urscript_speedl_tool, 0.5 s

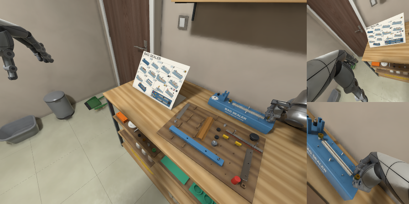R 630 486 441, 3 100 1, 52 -3 85, 18, tips 16 33 134, 26 68 135, 6 68 135, -11 45 65. L -374 155 357, 0 100 0, -6 0 -100, 104, tips 9 10 133, 25 -112 135, 6 -113 135, -11 -113 131. Base. Camera 569, 0 65 76, 100 0 0

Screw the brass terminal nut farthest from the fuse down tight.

speedl(in_tool([-0.004, 0.002, 0.001, -0.02, 0.05, -1.39]), a=5) # right
rq_move(205) # right
set_thumb([0.000, 0.000, 0.002]) # right
set_index([0.000, 0.000, 0.000]) # right
set_middle([0.002, 0.001, 0.000]) # right
set_ring([0.000, 0.000, 0.008]) # right
speedl(in_tool([0.001, -0.001, 0.000, 0.00, 0.00, 0.00]), a=5) # left
rq_move(0) # left
set_thumb([0.000, 0.000, 0.000]) # left
set_index([0.000, 0.000, 0.000]) # left
set_middle([0.000, 0.000, 0.000]) # left
set_ring([0.000, 0.000, 0.000]) # left
set_base([0.000, 0.000, 0.000])
